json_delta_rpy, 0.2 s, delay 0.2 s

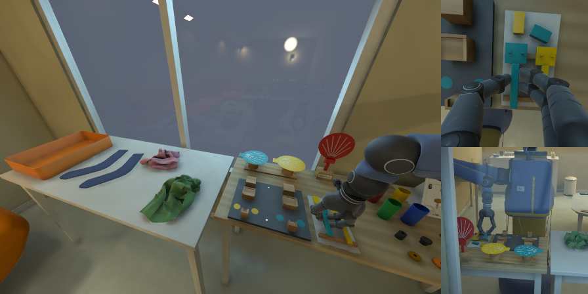R 615 -237 49, 25 1 -97, 3 -100 0, 11, tips 0 -16 176, 15 17 178, -15 17 178. Camera 140 25 580, 81 30 -50, 34 -94 -1

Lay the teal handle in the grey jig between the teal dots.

{"arm": {"position": {"x": -1.2, "y": 39.5, "z": 7.8}, "rotation": {"roll": -0.5, "pitch": 0.2, "yaw": -0.5}, "grip": 0.00}}
